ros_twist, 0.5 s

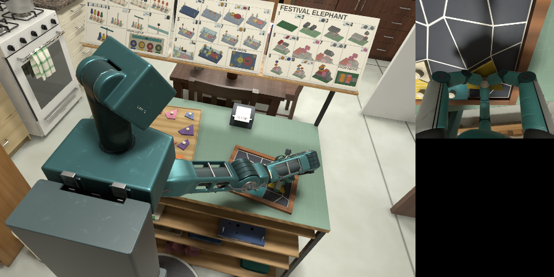R 429 -442 33, 0 0 -100, -64 -77 0, 11, tips 0 -14 135, 12 7 135, -12 7 135. Base. Camera -291 -212 965, 70 9 -71, 20 -98 8

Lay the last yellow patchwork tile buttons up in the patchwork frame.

twist: {linear: {x: 0.000, y: 0.001, z: -0.033}, angular: {x: 0.01, y: -0.02, z: 0.02}}
gripper: {position: 0.000}
thumb: {thumb_x: 0.000, thumb_y: -0.002, thumb_z: 0.001}
index: {index_x: 0.002, index_y: 0.002, index_z: 0.002}
middle: {middle_x: -0.003, middle_y: 0.001, middle_z: 0.003}
cmd_vel: {linear: {x: 0.000, y: 0.000}, angular: {z: 0.000}}
